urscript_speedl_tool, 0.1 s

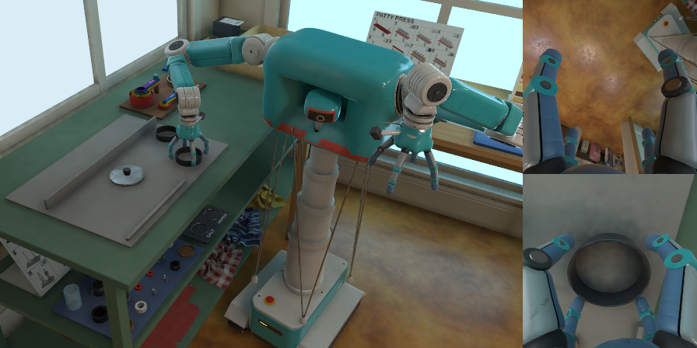R -179 955 1428, 0 100 0, 36 0 -93, 103, tips 0 -58 123, 58 0 123, 0 58 123, -58 0 123. L 359 620 902, 0 100 -1, -83 0 55, 126, tips 0 73 123, 73 0 123, 0 -73 123, -73 0 123. Base. Camera 987, 4 58 81, 100 -7 0

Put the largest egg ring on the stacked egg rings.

speedl(in_tool([0.000, 0.000, 0.000, 0.00, 0.00, 0.00]), a=5) # right
rq_move(65) # right
set_thumb([0.000, 0.025, 0.000]) # right
set_index([-0.022, 0.000, 0.000]) # right
set_middle([0.000, -0.025, 0.000]) # right
set_ring([0.027, 0.000, 0.000]) # right
speedl(in_tool([0.000, 0.000, 0.000, 0.00, 0.00, 0.00]), a=5) # left
rq_move(0) # left
set_thumb([0.000, 0.000, 0.000]) # left
set_index([0.000, 0.000, 0.000]) # left
set_middle([0.000, 0.000, 0.000]) # left
set_ring([0.000, 0.000, 0.000]) # left
set_base([0.000, 0.000, 0.00])
